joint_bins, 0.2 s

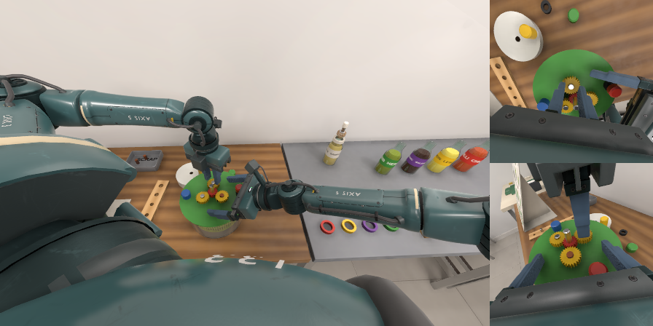R joints 82 -6 -118 86 -6 6 -94, 308 268 973, -19 87 -46, 98 22 1, 110. L joints 83 81 -95 130 -99 81 56, 328 318 997, 1 -1 -100, 11 -99 1, 24. Torso joints 484. Base. Head 34 46. Camera 96 45 1413, 58 39 -72, 56 -83 0

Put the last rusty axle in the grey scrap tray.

128 128 128 128 128 128 128 255 132 129 134 128 135 135 145 57 128 128 128 128 128 128
